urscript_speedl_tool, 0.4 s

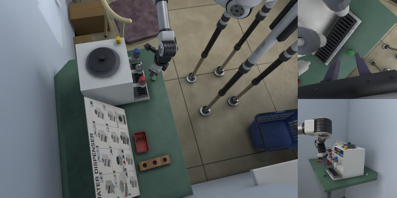R 73 1014 533, -19 98 5, 45 5 89, 40. Base. Camera 1121, 5 94 35, 100 -5 0

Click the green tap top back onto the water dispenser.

speedl(in_tool([-0.036, 0.014, 0.110, -0.04, 0.03, -0.32]), a=5)
rq_move(162)
set_base([0.000, 0.000, 0.000])
